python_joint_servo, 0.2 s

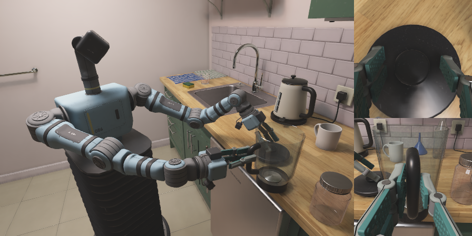R joints 73 -23 21 73 -46 -80, 620 204 153, 40 92 -6, 92 -40 1, 18. L joints 50 36 78 27 -90 3, 579 459 56, 63 14 -77, 22 -98 0, 70. Torso joints 269. Camera 877 -283 545, -69 58 -43, 67 74 -7
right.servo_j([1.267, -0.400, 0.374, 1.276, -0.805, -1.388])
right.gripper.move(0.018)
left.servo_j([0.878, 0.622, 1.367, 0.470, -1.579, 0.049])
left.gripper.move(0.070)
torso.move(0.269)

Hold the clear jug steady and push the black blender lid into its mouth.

right.servo_j([1.270, -0.400, 0.368, 1.280, -0.803, -1.386])
right.gripper.move(0.000)
left.servo_j([0.873, 0.623, 1.369, 0.470, -1.573, 0.051])
left.gripper.move(0.071)
